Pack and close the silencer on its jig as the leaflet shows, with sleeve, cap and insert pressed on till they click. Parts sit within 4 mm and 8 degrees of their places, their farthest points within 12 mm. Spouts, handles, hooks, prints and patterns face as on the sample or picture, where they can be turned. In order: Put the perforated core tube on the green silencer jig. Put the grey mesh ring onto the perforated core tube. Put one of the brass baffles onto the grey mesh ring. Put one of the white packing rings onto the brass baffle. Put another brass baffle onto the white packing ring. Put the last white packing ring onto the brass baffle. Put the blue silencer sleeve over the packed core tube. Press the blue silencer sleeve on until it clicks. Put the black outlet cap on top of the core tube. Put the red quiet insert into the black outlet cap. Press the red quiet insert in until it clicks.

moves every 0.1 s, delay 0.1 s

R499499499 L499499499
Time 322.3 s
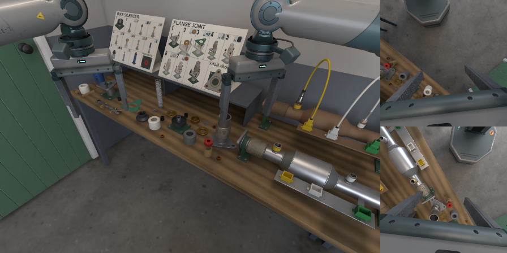C540 R544584359500600500403500475128e622528328 L438583364500600500403500474128e385526298 E485539

B501502499
B503506495
B507511490
B511517484
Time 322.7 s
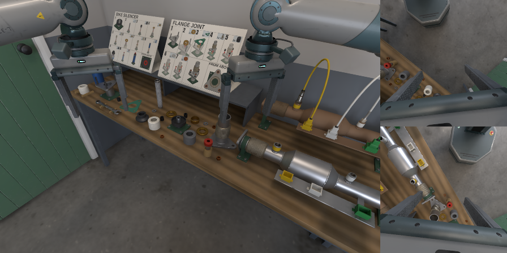C540 R544584359500600500403500475128e621528328 L437583365500600500403500475128e384526298 E485539

L498500499 B515524480
R499499499 B519530475
B522534470
B525538465
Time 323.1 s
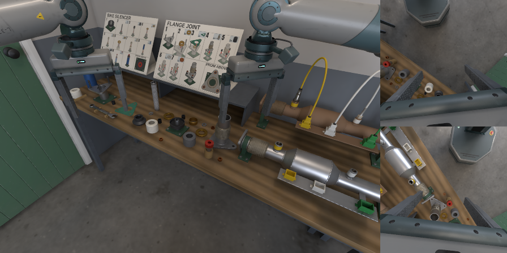C540 R544584359500600500403500475128e622528328 L437583365500600500403500474128e384526299 E485539

B528543461
B531548457
B534551454
B537554452
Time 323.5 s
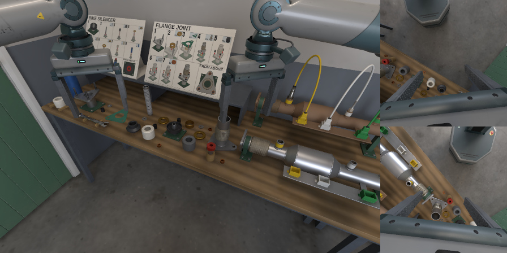C540 R544584359500600500403500475128e623528329 L437583365500600500403500474128e386526296 E485539

B539557449
B540560447
B541561445
B542562444
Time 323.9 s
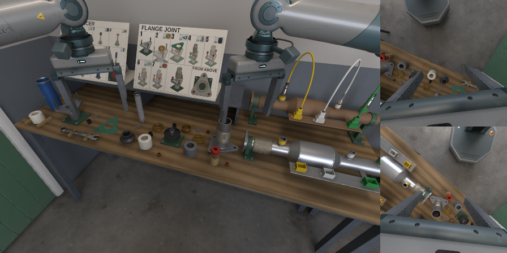C540 R544584359500600500403500475128e622528328 L438583365500600500403500474128e385526299 E485539

B543563443
B543563443
B543563443
B542562444
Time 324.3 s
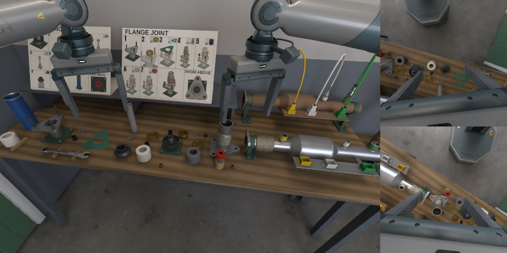C540 R544584359500600500403500475128e622528328 L438583365500600500403500474128e385526299 E485539

B541560445
B539558447
B537556449
B535554452
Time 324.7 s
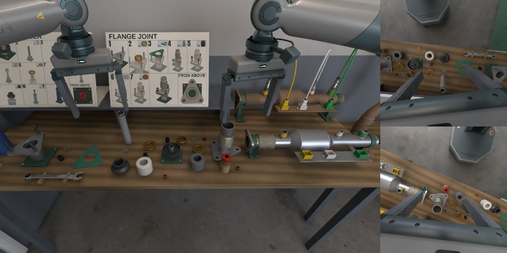C540 R544584359500600500403500475128e624528329 L438583364500600500403500474128e387526295 E485539

B533550455
B531546459
B528542463
B524537467
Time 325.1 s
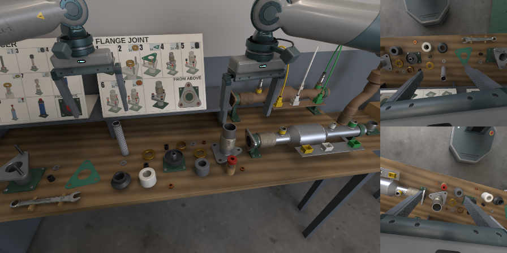C540 R544584359500600500403500475128e624528328 L438583364500600500403500474128e387526296 E485539

B521532471
B517527476
B514522481
B510516486
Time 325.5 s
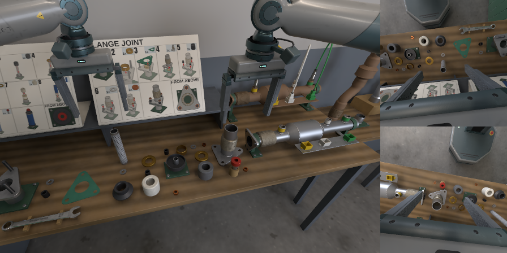C540 R544584359500600500403500475128e623528328 L438583364500600500403500474128e386526297 E485539

B506510491
hold
hold
hold
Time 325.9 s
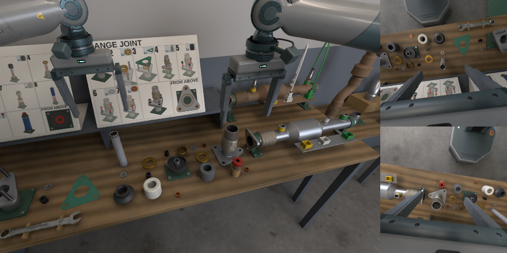C540 R544584359500600500403500475128e623528327 L438583364500600500403500474128e385526298 E485539

hold
hold
hold
hold
